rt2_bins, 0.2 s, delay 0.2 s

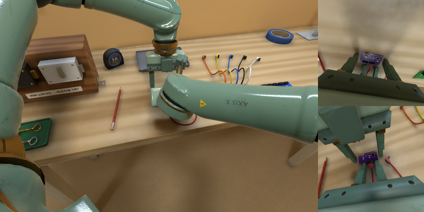R 526 271 16, 51 49 -70, 69 -72 0, 25. L 548 301 15, -18 -18 -97, 70 -71 0, 70. Camera 217 51 383, 52 44 -73, 64 -77 0

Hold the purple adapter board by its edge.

0 128 127 131 128 128 128 197 128 128 131 128 128 128 93
